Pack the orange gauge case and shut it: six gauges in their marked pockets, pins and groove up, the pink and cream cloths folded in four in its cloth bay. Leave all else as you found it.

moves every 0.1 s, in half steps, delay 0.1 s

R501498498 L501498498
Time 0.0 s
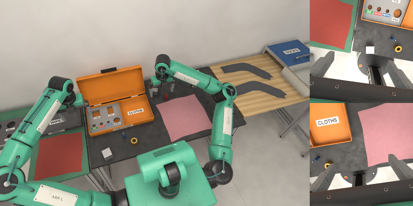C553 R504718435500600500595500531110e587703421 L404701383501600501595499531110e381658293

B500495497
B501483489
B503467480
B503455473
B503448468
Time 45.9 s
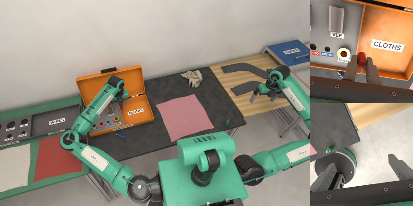C553 R649730429500600499600500508110e697715361 L433756434500600501595500530018e391724353

L387502438
L393508443
L422532457
L453558473e487514460
L480560487
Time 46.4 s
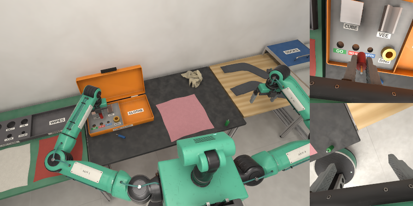C553 R649730429500600500600500508110e697715361 L410762422500600500595500530018e384728334

L494550495
L501528498
hold
hold
hold
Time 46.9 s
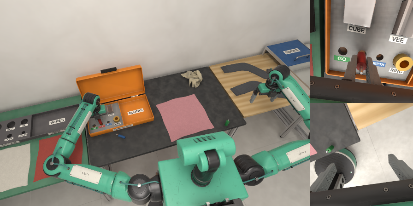C553 R649730429500600499600500508110e697715361 L409771421500600500595500530018e383730332

hold
hold
L501498498
L503498500
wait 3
L500500497
L501504496
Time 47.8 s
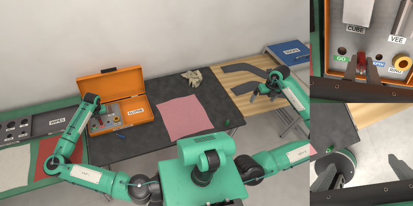C553 R649730429500600499600500508110e697715361 L409771421500600500595500530018e383730332

L501508496
L500510497
L501510498
L501510498
L501510498
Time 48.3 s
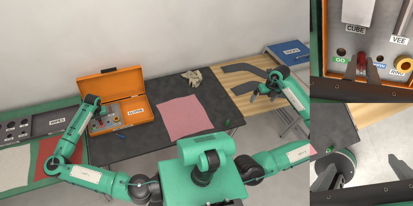C553 R649730429500600499600500508110e697715361 L409774421500600500595500530018e383730332

L500510497
L500508497
L501508498
L501510498
L501508498
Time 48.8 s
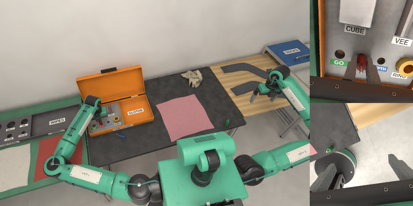C553 R649730429500600499600500508110e697715361 L409777421500600500595500530018e383731332

L500504497
hold
hold
L498500499500500500515
L498500499500500500509
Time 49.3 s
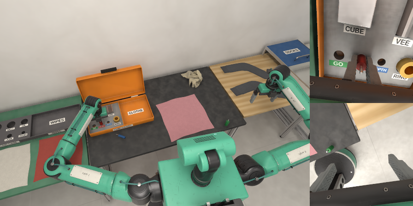C553 R649730429500600499600500508110e697715361 L409777421500600501595500530029e383732331

hold
L501498498
hold
hold
L501472498500522500513
L501448498500542500500
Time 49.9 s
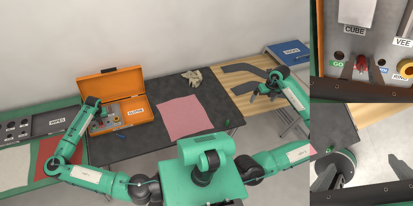C553 R649730429500600499600500508110e697715361 L409776421500600500597500524040e383731332

L500434497500552500500
L500432497500554500500
L505434496498556499500e505474514
L513438492498556499500e505476514
L529454481500556500500
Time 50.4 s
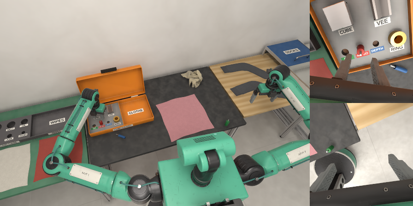C553 R649730429500600499600500508110e697715361 L411757420501600500594500467040e384726334

L545476469500556500500
L552494464500556500500
L552508464500556500500
L547514470500552497500
L541516475500550493500
